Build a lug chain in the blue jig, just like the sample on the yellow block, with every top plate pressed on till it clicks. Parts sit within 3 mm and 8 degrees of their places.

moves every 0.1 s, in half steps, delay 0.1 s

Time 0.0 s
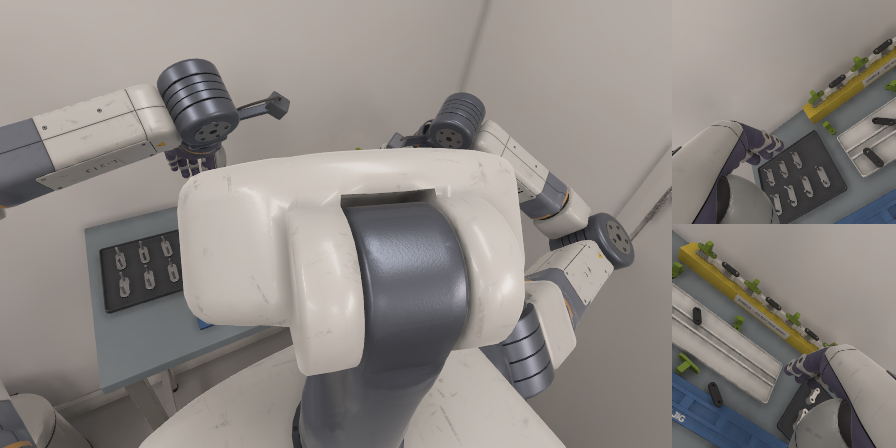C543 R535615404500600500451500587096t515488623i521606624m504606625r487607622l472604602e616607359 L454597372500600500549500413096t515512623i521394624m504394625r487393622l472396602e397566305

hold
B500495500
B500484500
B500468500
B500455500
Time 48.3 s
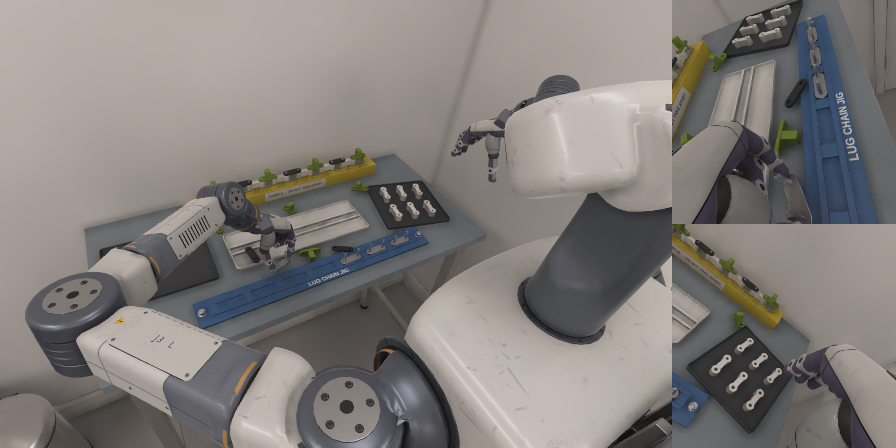C543 R588615433500600500451500587096t515488623i521606624m504606625r487607622l472604602e669607389 L484665398513597481428496430026t515482624i515426625m506456567r490459560l479460554e433607318

L592502515498536493500e543514567
L572508511498526496500
L549516507500514497500
L527520505500506497500
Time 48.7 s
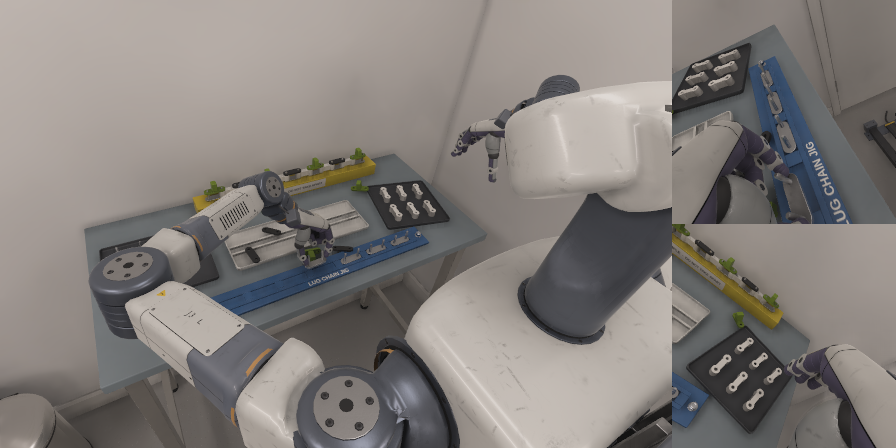C543 R588615433500600500451500587096t515488623i521606624m504606625r487607622l472604602e669607389 L502666401512597477414499449026t515482624i515426625m506456567r490459560l479460554e440610329

L512514502
hold
L500500500
hold
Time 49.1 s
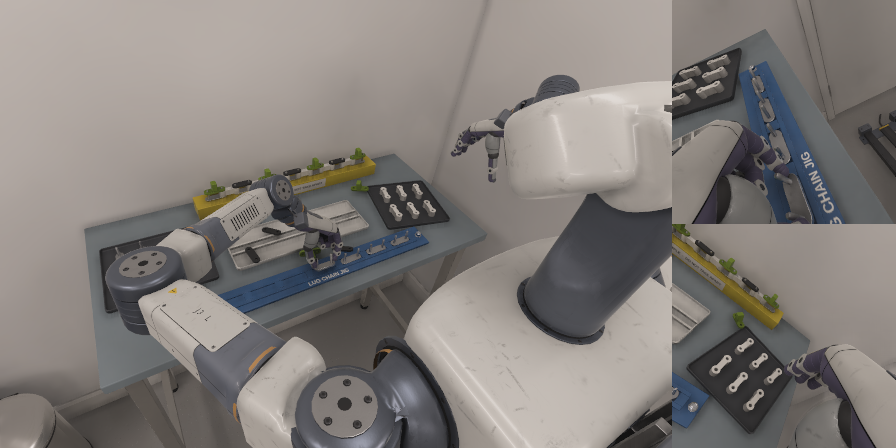C543 R588615433500600500451500587096t515488623i521606624m504606625r487607622l472604602e669607389 L504668401513596477413499451026t515482624i515426625m506456567r490459560l479460554e441612330

hold
L500506500498500499500
L498510499497502497500
L499510502
L497504503
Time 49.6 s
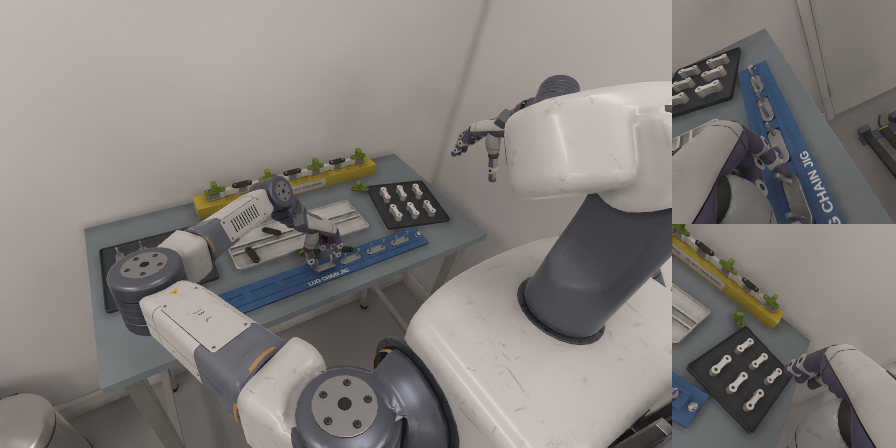C543 R588615433500600500451500587096t515488623i521606624m504606625r487607622l472604602e669607389 L504670401514596475413500451026t515482624i515426625m506456567r490459560l479460554e442613330

L499502502502500501500
L499502502505500504500
L501502498508500506500
L503502497514498509500t502495500i500505500
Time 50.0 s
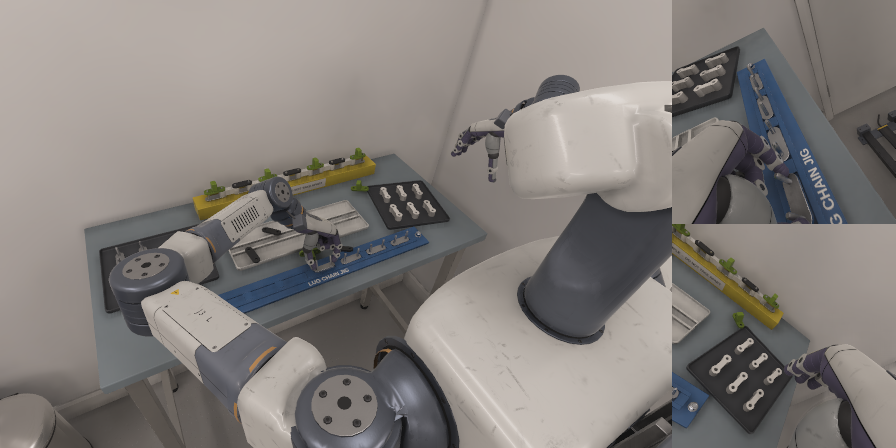C543 R588615433500600500451500587096t515488623i521606624m504606625r487607622l472604602e669607389 L504670401512597477413499451026t515482624i515426625m506456567r490459560l479460554e442612330

L504502493519500511500
L503502490524500512500e480482478
L503504490524500512500
L504502493518500510500
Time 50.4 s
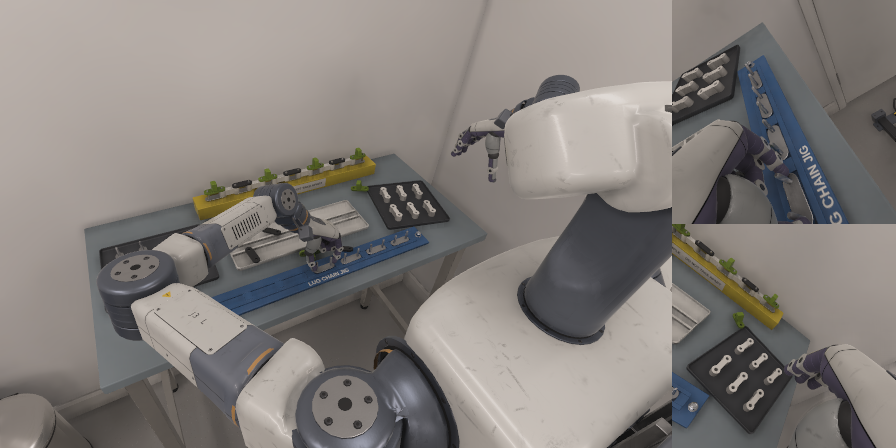C543 R588615433500600500451500587096t515488623i521606624m504606625r487607622l472604602e669607389 L505671400504599491413499451026t517482625i515426626m506456567r490459560l479460554e438610326

L504502495510500506500
Lt499495499
hold
Li500504499
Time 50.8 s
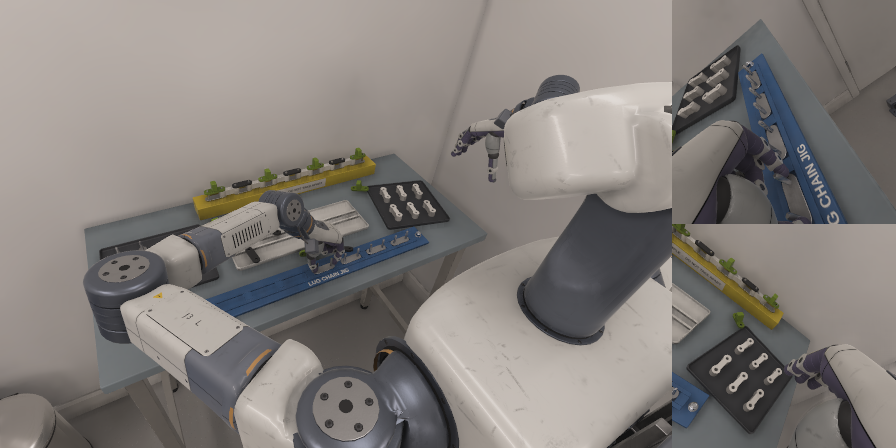C543 R588615433500600500451500587096t515488623i521606624m504606625r487607622l472604602e669607389 L505671400501600498413499451026t517482625i515426626m506456567r490459560l479460554e437609325

Lr500500501
Lt500498500i500502500r499500500
Lt501500500i500500501r500500499
Lt500502500i500498500r500500499
Lt500504500i500496500
Lt500506500i501493499m500500502r500500502l500500501
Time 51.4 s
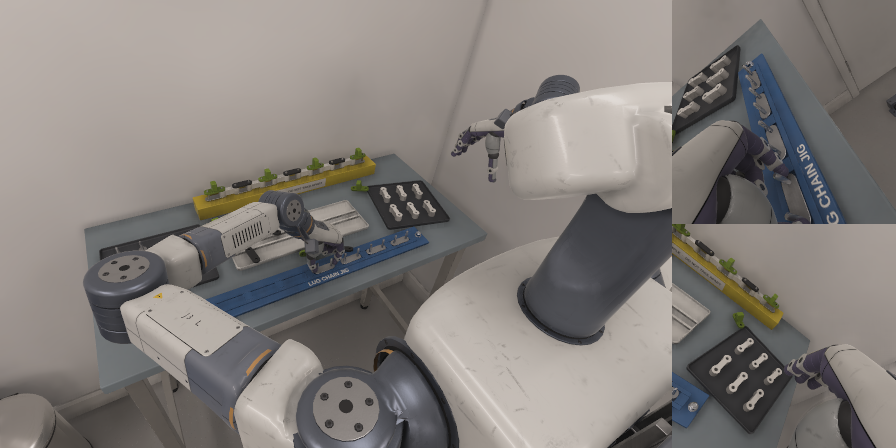C543 R588615433500600500451500587096t515488623i521606624m504606625r487607622l472604602e669607389 L505671400501600497413499451028t516483624i514425626m506456567r490459559l479460554e437609325

Lt499504500i500495500m500501504r500501504l500500502
Lt499501500m500501505r500501504
Lm500500505r500501504l500500502
L500490500i500501500m500500503
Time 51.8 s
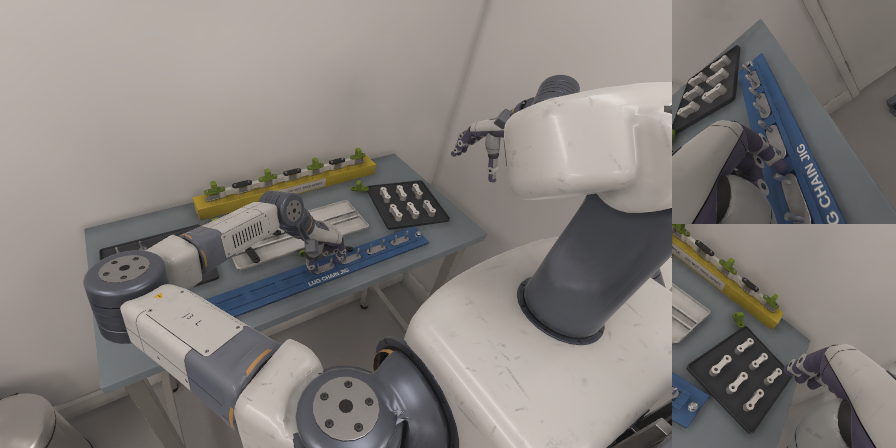C543 R588615433500600500451500587096t515488623i521606624m504606625r487607622l472604602e669607389 L505671400501600497413499451034t515487624i515419626m506457571r490460563l479460556e437609325

L500474500l500500502
L489456501500496500500m500500501r500500501
L473444501500490500500
L449446502500478500500l500501501e476464467
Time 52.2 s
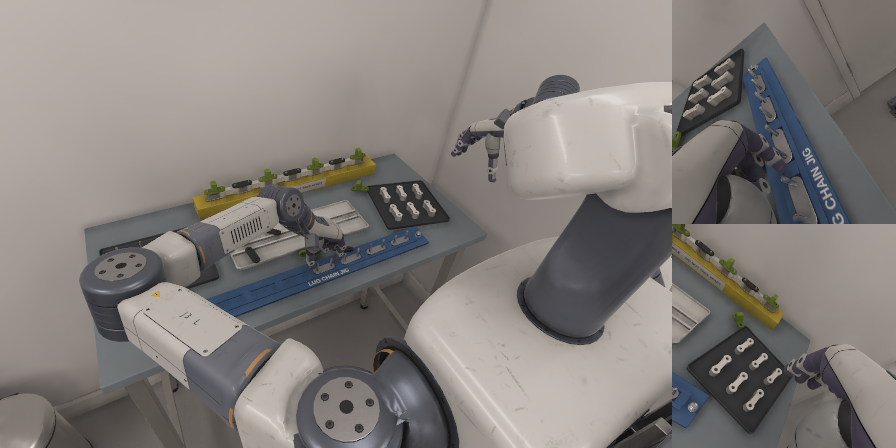C543 R588615433500600500451500587096t515488623i521606624m504606625r487607622l472604602e669607389 L503665400501600497414499449033t515487624i515420626m506457574r490460565l478460558e435605323

L417462503500468500500l500501502e469466450
L392478504500460500500l500501501
L382492503500456500500
L380498504502452501500
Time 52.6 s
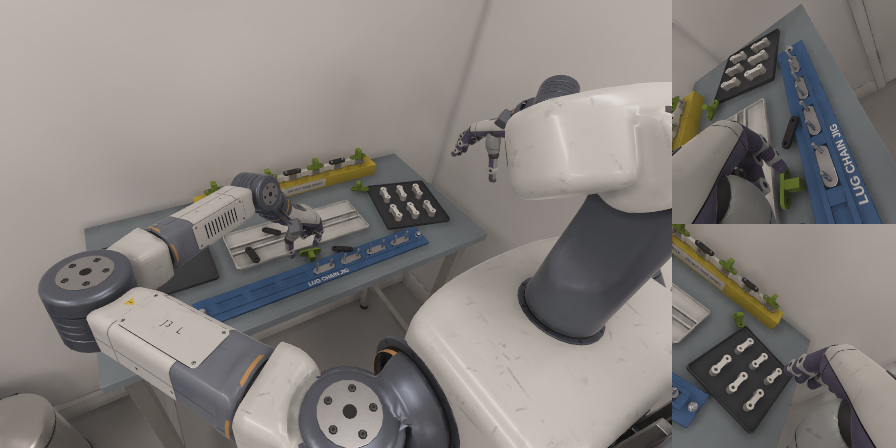C543 R588615433500600500451500587096t515488623i521606624m504606625r487607622l472604602e669607389 L486658401501600498428500430033t515487624i515420626m506456574r491460566l478461559e429600312

L380502504500448503500
L378500502499446502500e483486452
L381500502500446500500e486482460
L381500505502446501500
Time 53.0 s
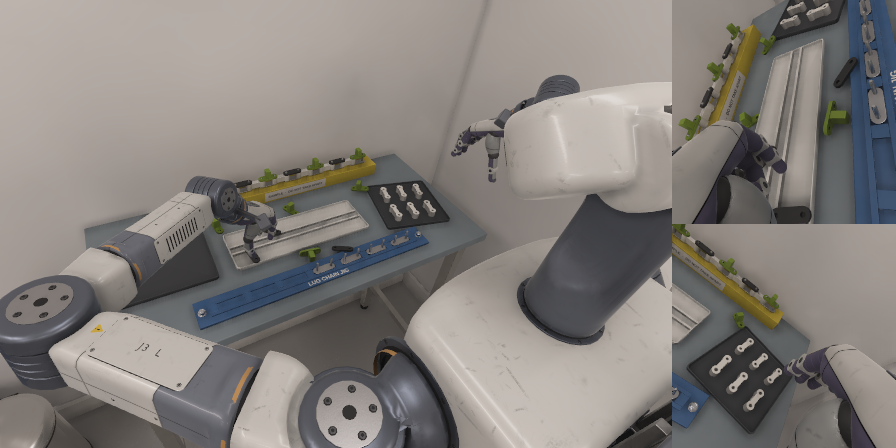C543 R588615433500600500451500587096t515488623i521606624m504606625r487607622l472604602e669607389 L461658401502600498459499409033t515487624i515420626m506456574r491460566l478461559e425598302

L381500505500446503500
L381500505500446503500
L382500503500446503500
L382500503500448503500
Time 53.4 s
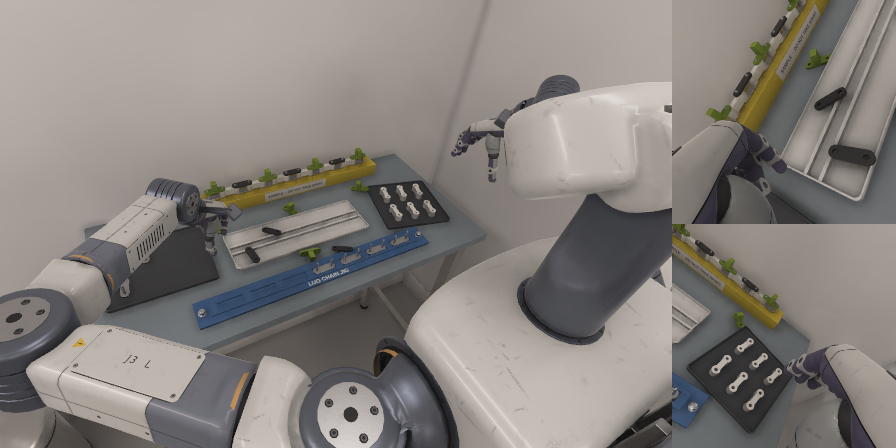C543 R588615433500600500451500587096t515488623i521606624m504606625r487607622l472604602e669607389 L436658402501600499496499400033t515487624i515420626m506456574r491460566l478461559e424597297

L380500504502450501500e499492504
L382502503502452501500
L388502503500456503500
L398508503499462502500
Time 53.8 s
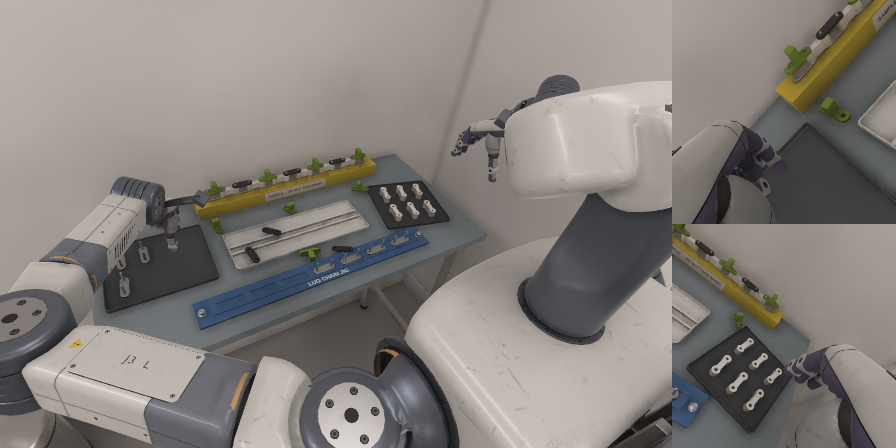C543 R588615433500600500451500587096t515488623i521606624m504606625r487607622l472604602e669607389 L412658403501600500531500405033t515487624i515420626m506456574r491460566l478461559e425596299

L415516505499470502500
L441524502500480503500
L467530501500490503500
L487526500500496500500
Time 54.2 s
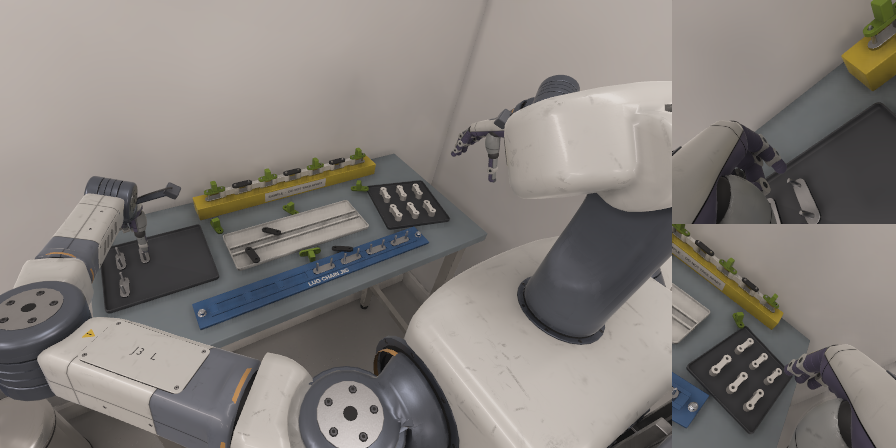C543 R588615433500600500451500587096t515488623i521606624m504606625r487607622l472604602e669607389 L396662403501600500549499413033t515487624i515420626m506456574r491460566l478461559e426599303

hold
hold
hold
L496510507
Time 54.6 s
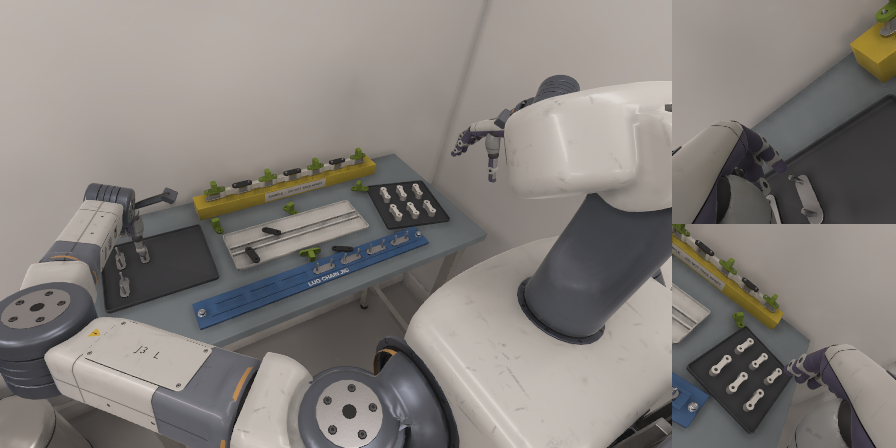C543 R588615433500600500451500587096t515488623i521606624m504606625r487607622l472604602e669607389 L396664403501600500549499413033t515487624i515420626m506456574r491460566l478461559e426600303

L493522512
L495530509
L497530503
L502526501e502504510
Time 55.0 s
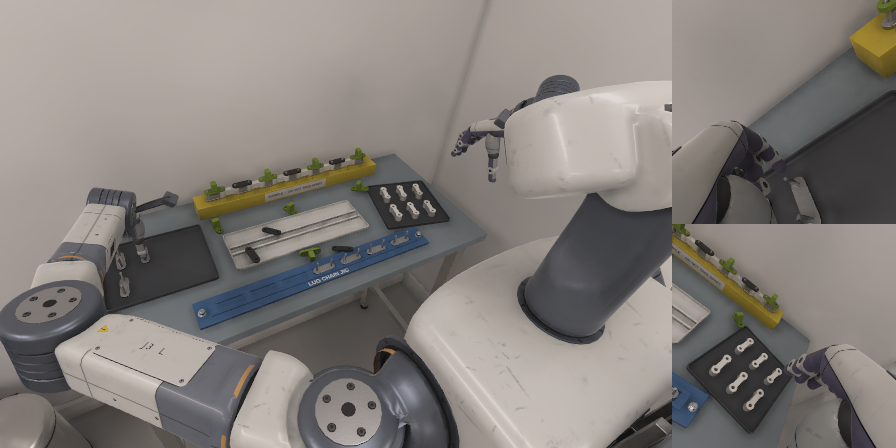C543 R588615434500600500451500587096t515488623i521606624m504606625r487607622l472604602e669607389 L395669405501600500549499413033t515487624i515420626m506456574r491460566l478461559e427603306

L500520500
hold
L500506500
hold
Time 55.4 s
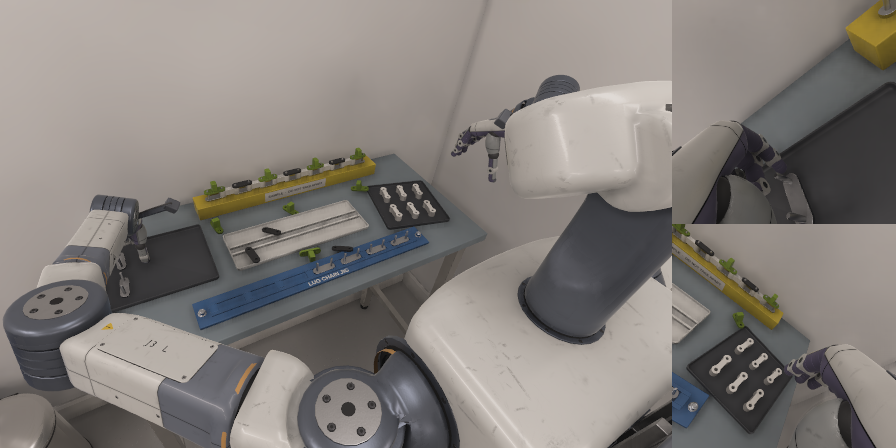C543 R588615433500600500451500587096t515488623i521606624m504606625r487607622l472604602e669607389 L395672405501600500549499413033t515487624i515420626m506456574r491460566l478461559e427603307

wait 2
Lt500495500i500505500
hold
Li500505500
Lt500496500i500506500
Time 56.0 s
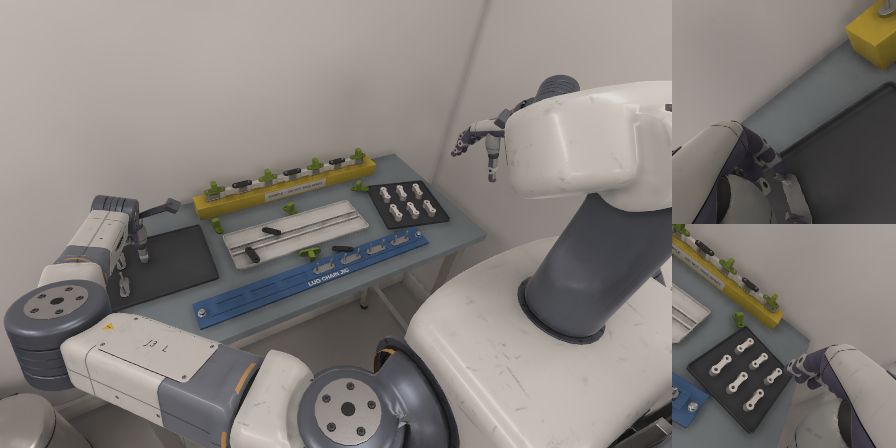C543 R588615433500600500451500587096t515488623i521606624m504606625r487607622l472604602e669607389 L395672405501600500549499413028t515483624i515424626m506456574r491460566l478461559e427603307

Lt500496500i500506500
Lt500499500i501503500
Lt500495499i501505499m500500498r500499499l501500499
Lm500500497r500500497l501500497
Lt500493499i500507499m500500497
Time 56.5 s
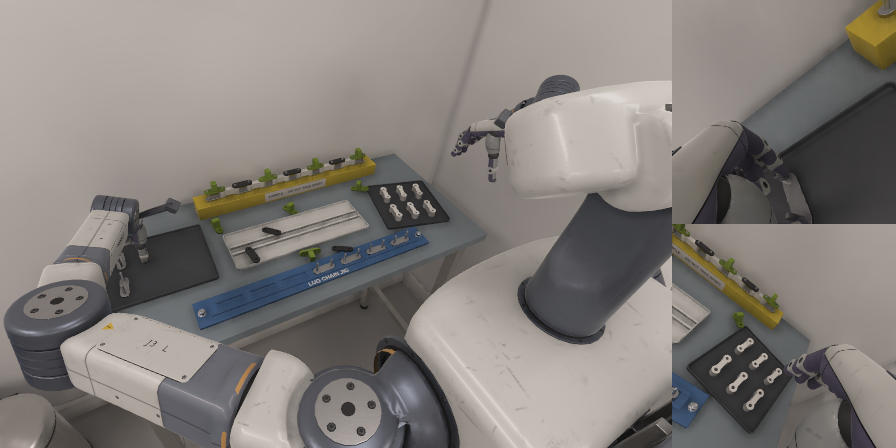C543 R588615433500600500451500587096t515488623i521606624m504606625r487607622l472604602e669607389 L395672405501600500549499413026t515482625i515426626m506456573r491460565l479461559e427603307

Lm500500497r500500497
Lm500500497l500499498
Lm500500497r499499498
hold
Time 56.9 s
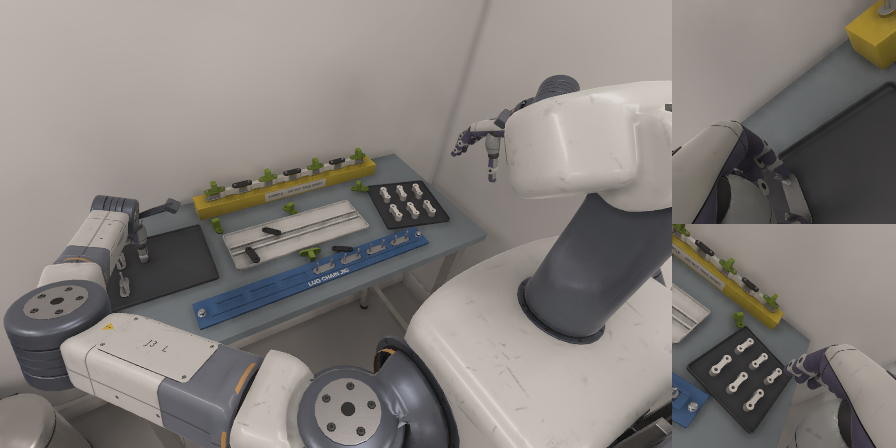C543 R588615433500600500451500587096t515488623i521606624m504606625r487607622l472604602e669607389 L395672405501600500549499413025t515482624i515426626m506456569r491460562l479460556e427603307

L501498498
L504486498
L513474497500502500500
L529472496500508500500
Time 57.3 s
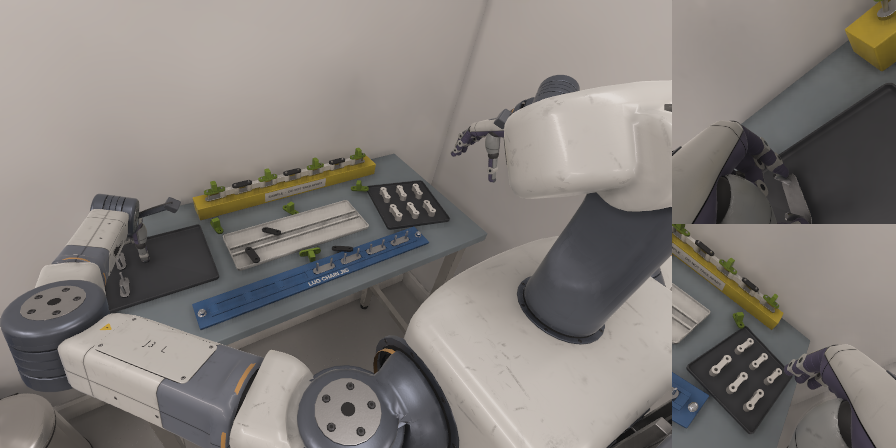C543 R588615433500600500451500587096t515488623i521606624m504606625r487607622l472604602e669607389 L395670405501600500549499413025t515482624i515426626m506456568r490459561l479460555e427602306

L550478493500516497500
L570484491498526496500
L586492488498536493500
L600496487498548490500
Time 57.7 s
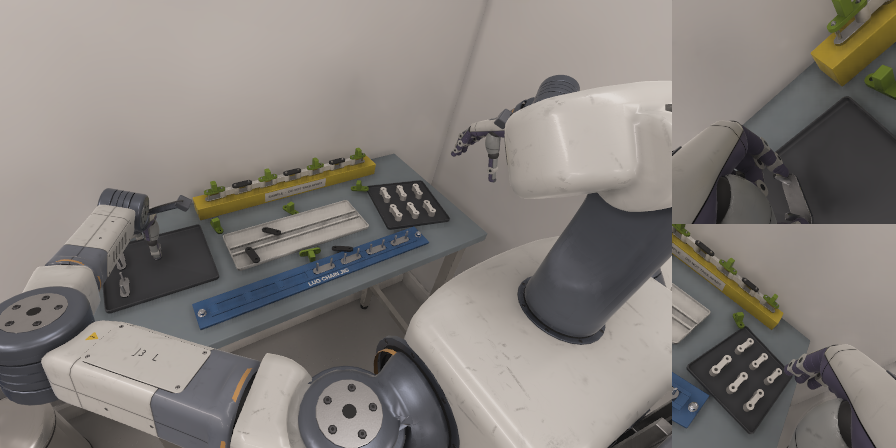C543 R588615433500600500451500587096t515488623i521606624m504606625r487607622l472604602e669607389 L409666403503600499533498406025t515482624i515426626m506456568r490459561l479460555e425600300

L607498485496554489500
L609496485495558488500e499506492
Re500500500 L611498486496562486500e500506503
L614498486496564486500
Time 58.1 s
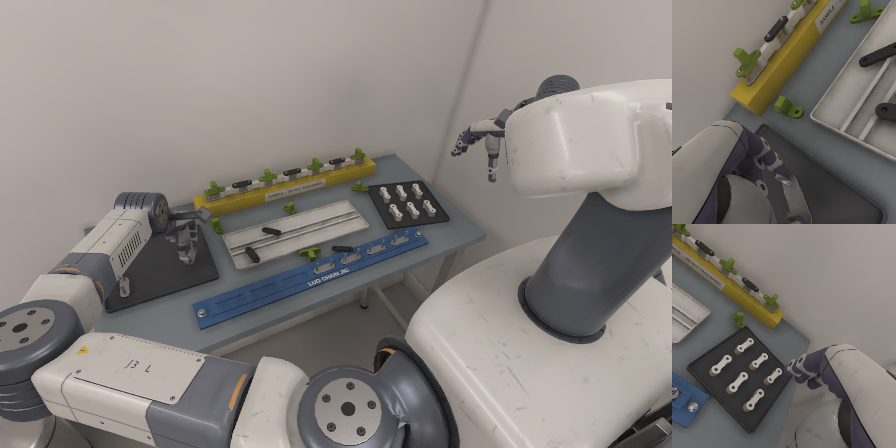C543 R588615433500600500451500587096t515488623i521606624m504606625r487607622l472604602e669606389 L431666400509599494493494400025t515482624i515426626m506456568r490459561l479460555e425601298

L614500486496566486500
L615496487496566486500
L612498487496564486500
L617498485496564486500e517518545
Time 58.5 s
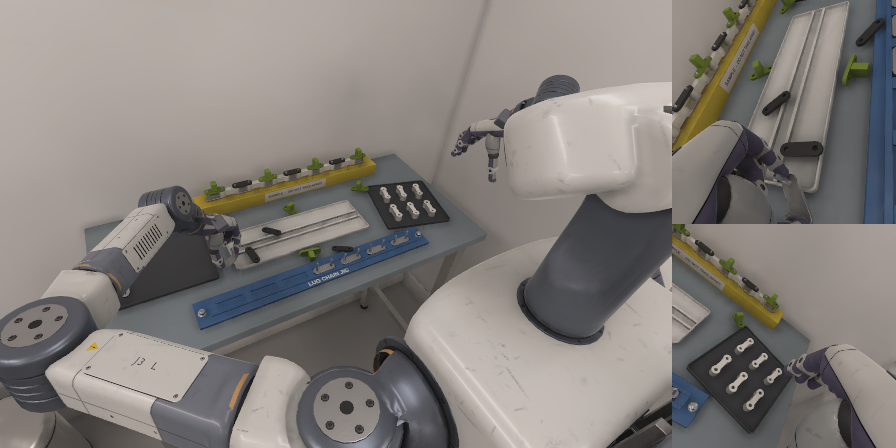C543 R588615433500600500451500587096t515488623i521606624m504606625r487607622l472604602e669607389 L455665396512598486449494414025t515482624i515426626m506456568r490459561l479460555e426606303

L612498484497560487500e518516547
L608498486496554489500e520512545
L600500487496546489500e521514546
L587504489496538492500e521510544
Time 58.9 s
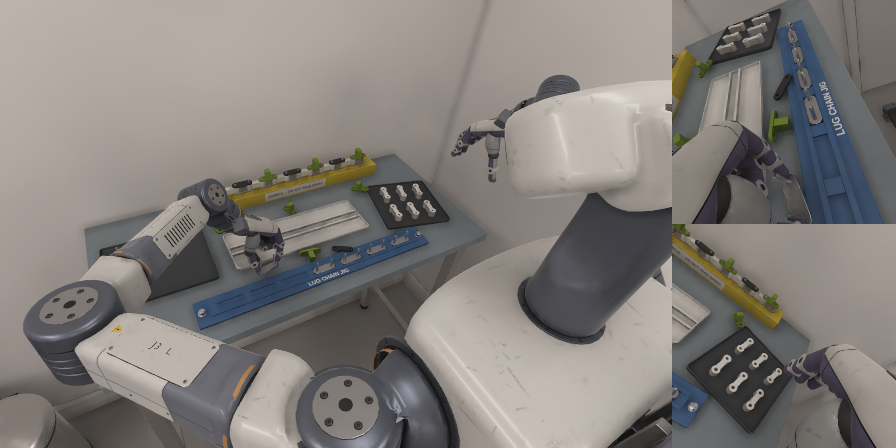C543 R588615433500600500451500587096t515488623i521606624m504606625r487607622l472604602e669607389 L477665393513597479420497440025t515482624i515426626m506456568r490459561l479460555e430608313

L570510491497528495500
L546516494498516496500
L528520495500508497500
L510514498
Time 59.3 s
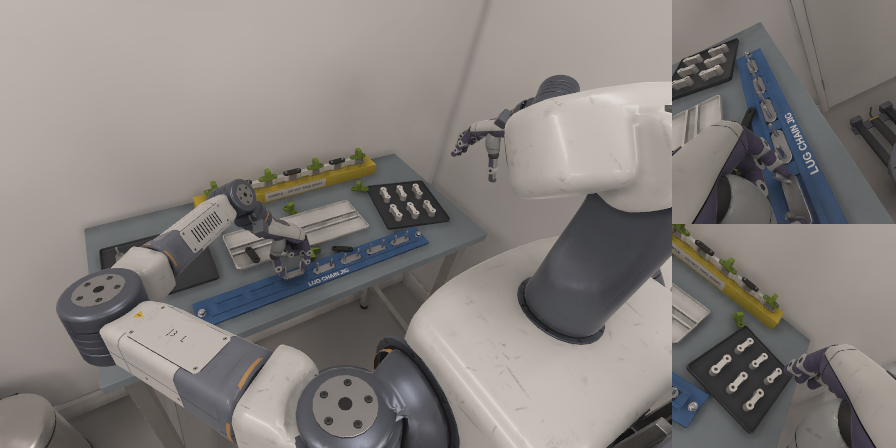C543 R588615433500600500451500587096t515488623i521606624m504606625r487607622l472604602e669607389 L487668391513596476412499452025t515482624i515426626m506456568r490459561l479460555e433611318

hold
hold
hold
L500506500498500499500
L498510499
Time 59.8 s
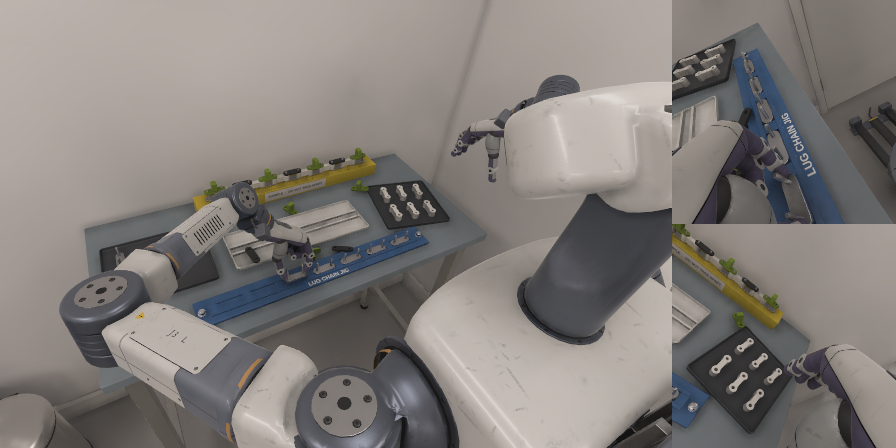C543 R588615433500600500451500587096t515488623i521606624m504606625r487607622l472604602e669607389 L488669391513596476412499452025t515482624i515426626m506456568r490459561l479460555e433612318

L497508500498500499500
L496504505
L499502504502500501500
L499500502503500503500
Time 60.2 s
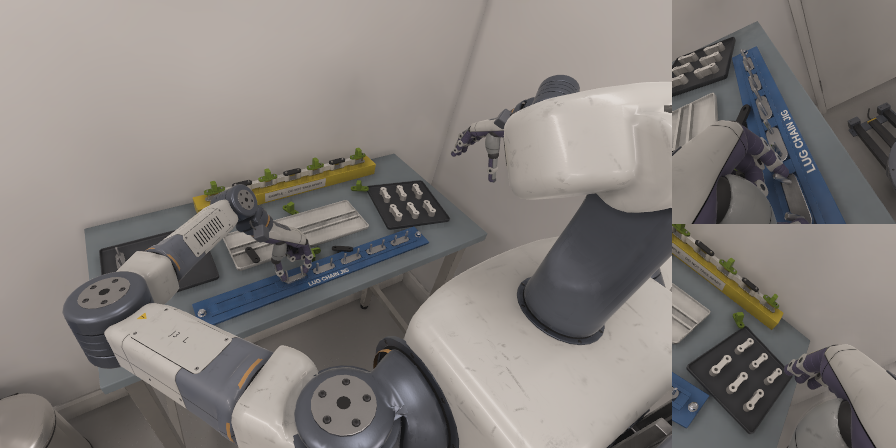C543 R588615433500600500451500587096t515488623i521606624m504606625r487607622l472604602e669607389 L487670392513596475412500452025t515482624i515426626m506456568r490459561l479460555e434612318

L500500497509500505500
L501502496515500507500
L504504493521500512500
L505504491523500514500
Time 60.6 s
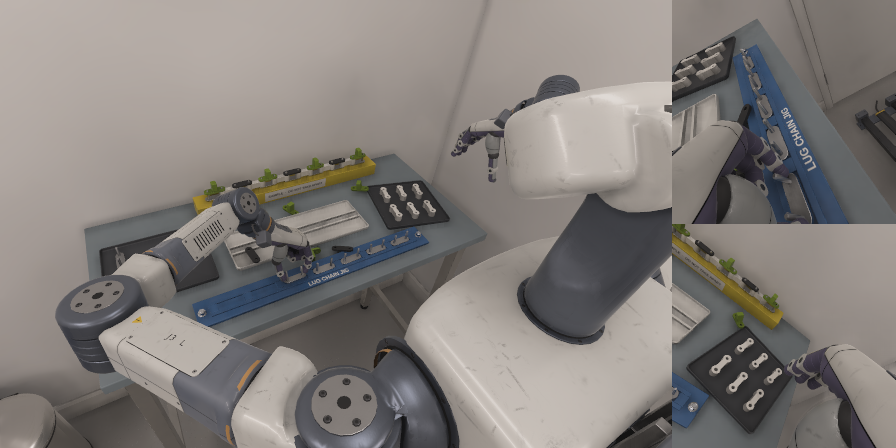C543 R588615433500600500451500587096t515488623i521606624m504606625r487607622l472604602e669607389 L487671391506599487412499452025t515482624i515426626m506456568r490459561l479460555e432612315

L505502491524500512500
L504502493518500510500
L503502497510500506500
hold
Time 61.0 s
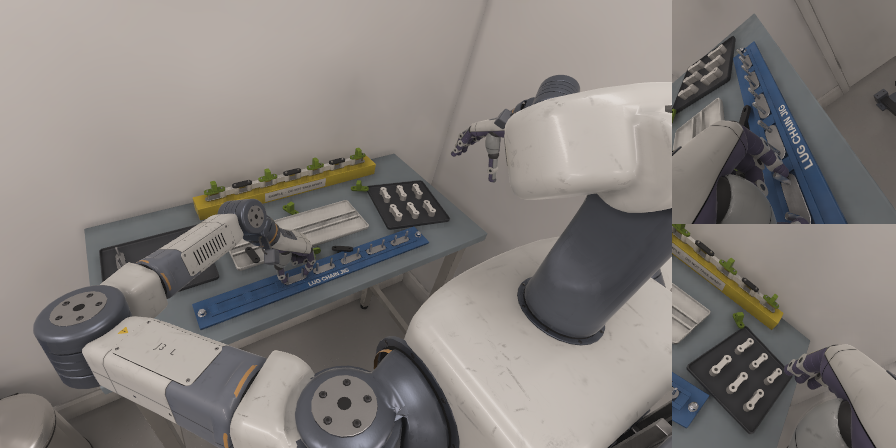C543 R588615433500600500451500587096t515488623i521606624m504606625r487607622l472604602e669607389 L488671390501600497412499452025t515482624i515426626m506456568r490459561l479460555e430611311

L500502500
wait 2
Lt501497500i501503500
Lt501500500i500501500
Lt500502500i500498500
Lt500504500i500496500
Lt499506500i500492500m500500502r500500501l500500501
Lt500504500i500494500m500500504r500500502l500501502
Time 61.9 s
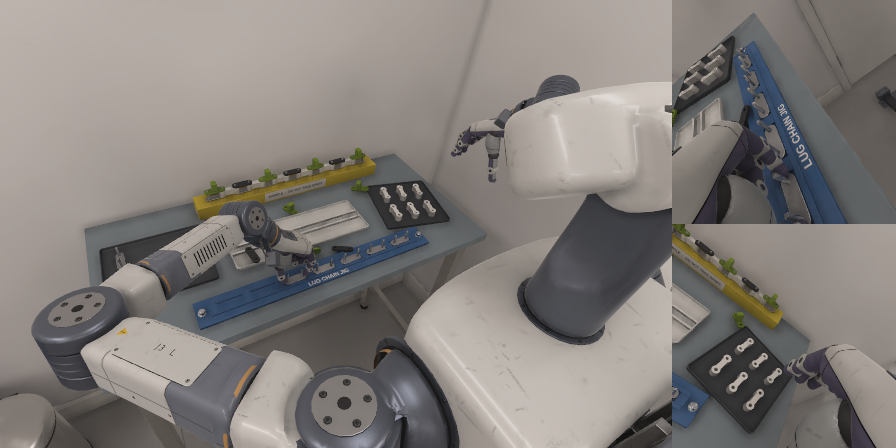C543 R588615433500600500451500587096t515488623i521606624m504606625r487607622l472604602e669607389 L488671390501600497412499452030t515485624i515423626m506456568r490459561l479460555e430611310

Lt500501500i500497500m500500505r500500504l500501503
Lm500500504r500500504
L500490500i500501500r500500502
L500474500r500500502l501500501e497482500
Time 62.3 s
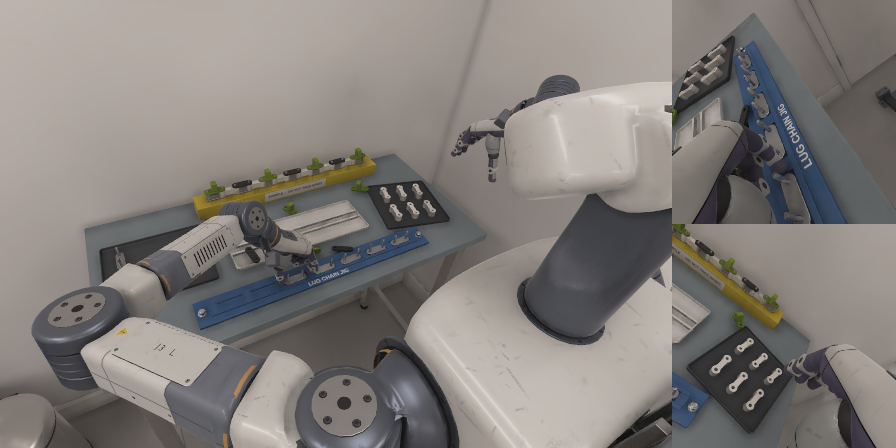C543 R588615433500600500451500587096t515488623i521606624m504606625r487607622l472604602e669607389 L488671390501600497412499452034t515487624i515419626m506457573r490460565l478461558e430611310

L493458499500496500500m500500501r500500501l501500501e492474491
L481446497500488500500e489470483
L455448494500478500500l500500501e484474466
L424458491500468500500e478474442
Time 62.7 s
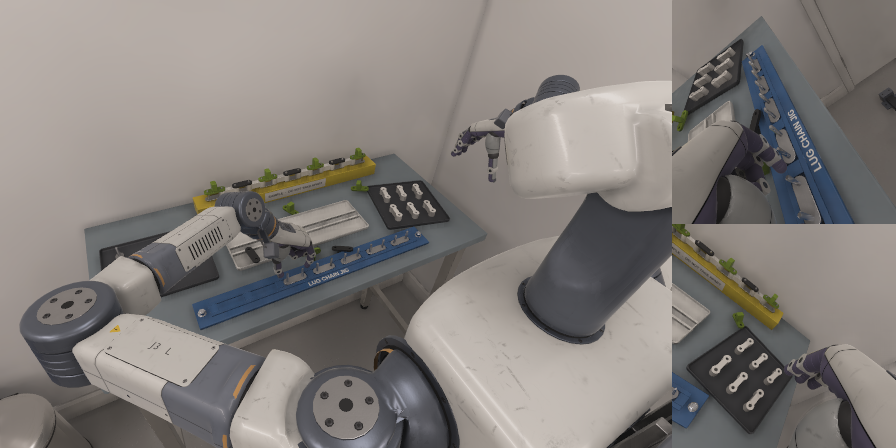C543 R588615433500600500451500587096t515488623i521606624m504606625r487607622l472604602e669607389 L485662390501600497415499447034t515487624i515419626m506457574r490460566l479461559e427605307

L399476486500458500500e478478432
L388490484500450500500
L385498485500446500500
L381500484500444503500
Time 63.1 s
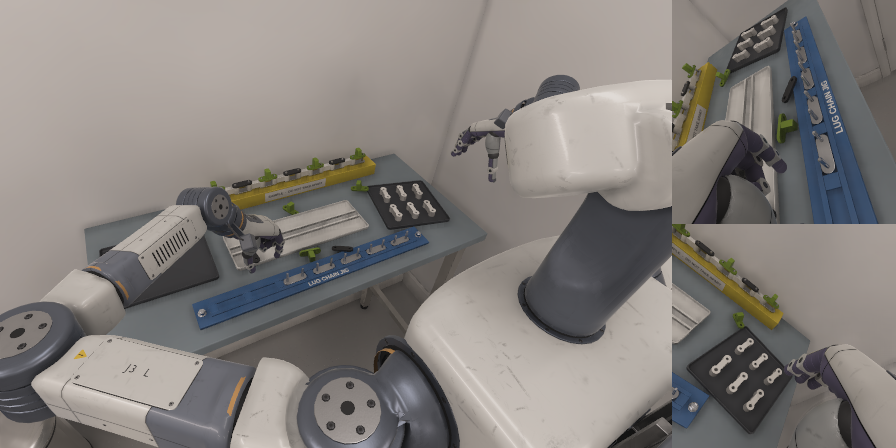C543 R588615433500600500451500587096t515488623i521606624m504606625r487607622l472604602e669606389 L465658387502600498435499424034t515487624i515419626m506457574r490460566l479461560e423602292

L381500484500442503500
L384500483502440501500e495488444
L381502484502438501500e497488453
Re497506503 L382500485500440503500e501488462
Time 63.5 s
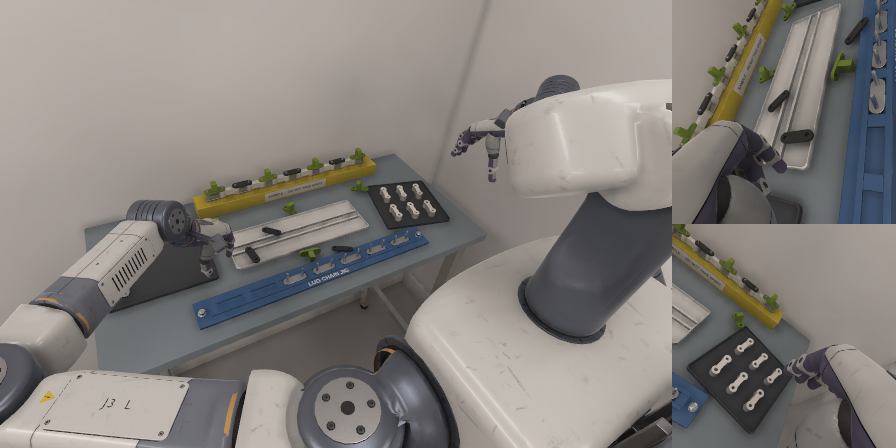C543 R588615433500600500451500587096t515488623i521606624m504606625r487607622l472604602e669606388 L441658384502600499472499404034t515487624i515419626m506457574r490460566l479461560e422600280

L382500485500442503500e499490473
L382500485500444503500
L385502485500448503500
L391504484499452502500
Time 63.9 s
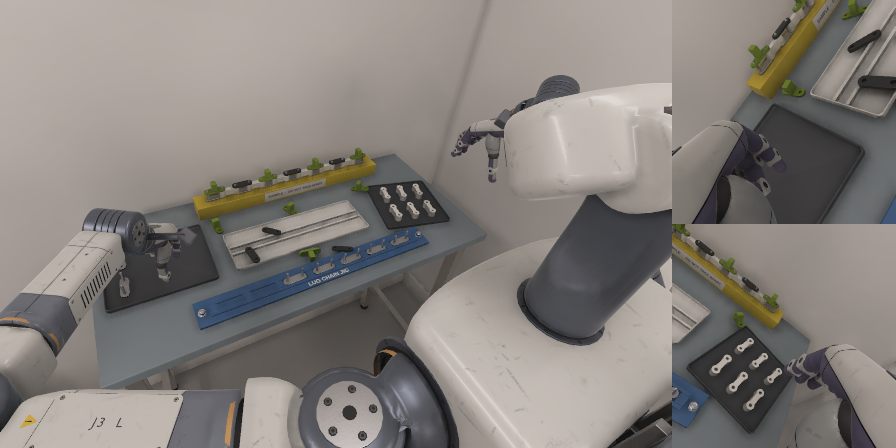C543 R588615433500600500451500587096t515488623i521606624m504606625r487607622l472604602e669608389 L416658381501600500513499401034t515487624i515419626m506457574r490460566l479461560e422599276

L399508486500458500500
L420514490502468501500
L443522494500478503500
L469528497500488503500
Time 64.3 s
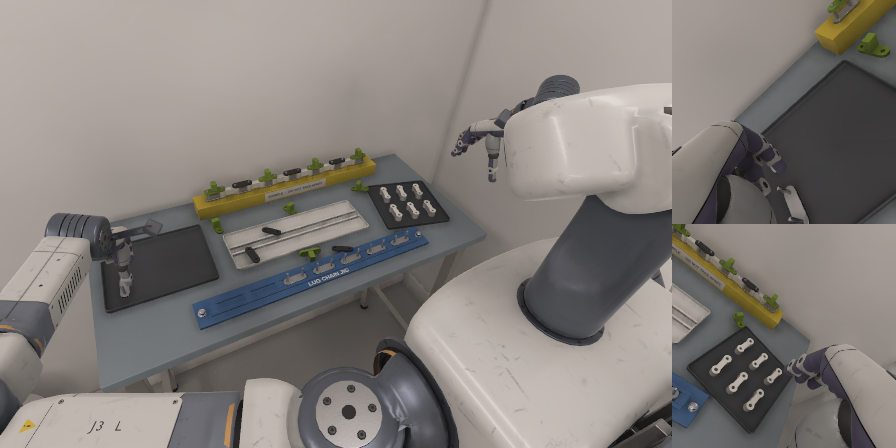C543 R588615433500600500451500587096t515488623i521606624m504606625r487607622l472604602e669608389 L397660378501600500539500408034t515487624i515419626m506457574r490460566l479461560e422600276

L487526497499494502500
hold
hold
hold
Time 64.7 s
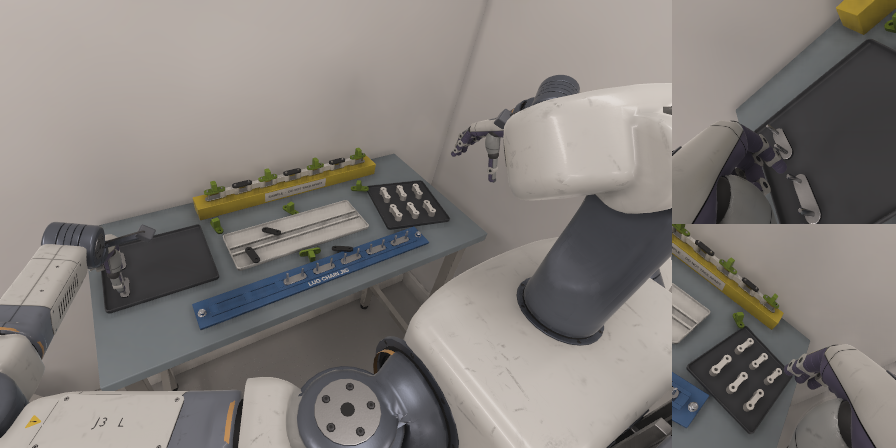C543 R588615433500600500451500587096t515488623i521606624m504606625r487607622l472604602e669608389 L395664378501600499543499410034t515487624i515419626m506457574r490460566l479461560e422601277

L495510509500502500500
L487520515500504500500
L490528512
L496530505
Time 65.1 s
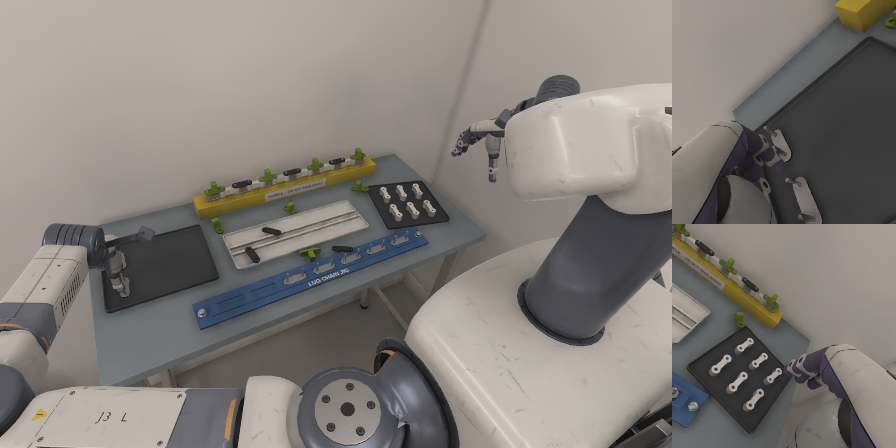C543 R588615433500600500451500587096t515488623i521606624m504606625r487607622l472604602e669608389 L393667380501600499542499409034t515487624i515419626m506457574r490460566l479461560e422602280

L500526500e501502506
L500520500
L500512500
hold
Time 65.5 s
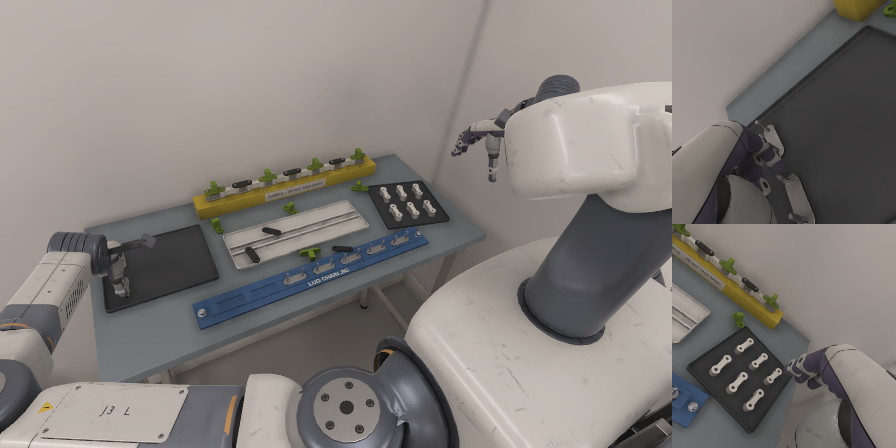C543 R588615433500600500451500587096t515488623i521606624m504606625r487607622l472604602e669607389 L393672380500600499541499409034t515487624i515419626m506457574r490460566l479461560e422603281

hold
hold
Lt500495500i500505500
hold
Li500506500
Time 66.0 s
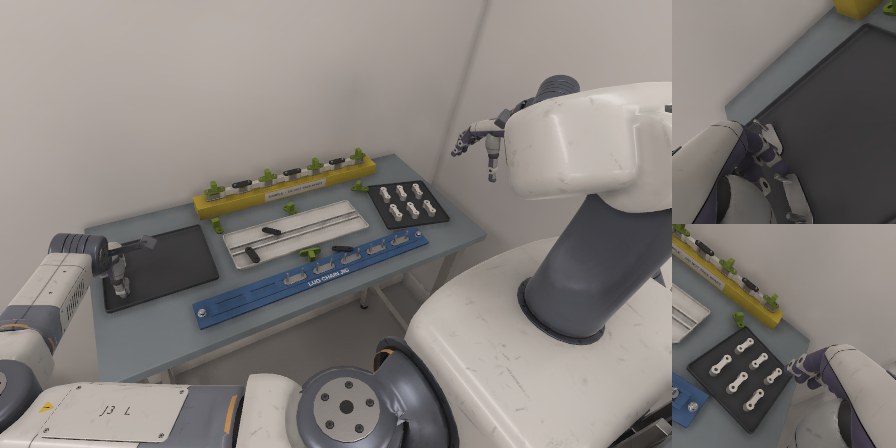C543 R588615433500600500451500587096t515488623i521606624m504606625r487607622l472604602e669607389 L393672380500600499541499409029t515484625i515423626m506457574r490460566l479461560e422603281

Lt500496500i500507500
Lt500496500i500508500
Lt500499500i501504499
Lt500495499i501506498m500500498r500500498l500500498
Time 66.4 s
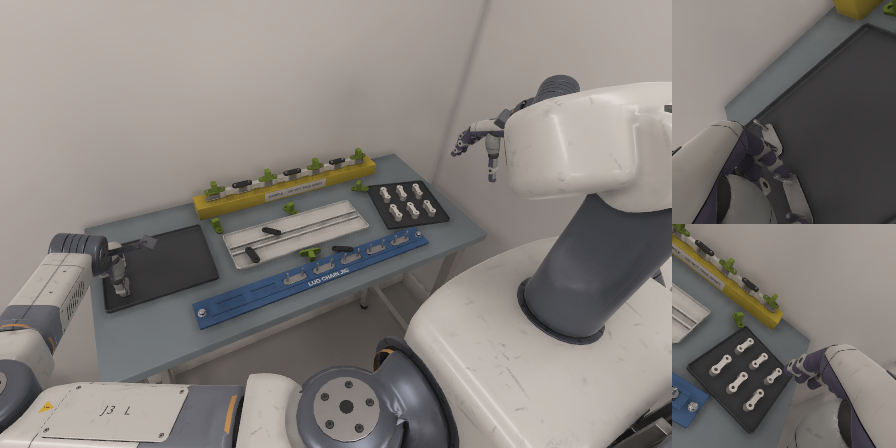C543 R588615433500600500451500587096t515488623i521606624m504606625r487607622l472604602e669607389 L393672380500600499541499409026t515483625i515426626m506457574r490460566l479461560e422603281

Lm500500497r500500497
Lt500492499i500507499m500500497l501500497
Lm500500497r500500497
Lm500500497r500500497l501499498
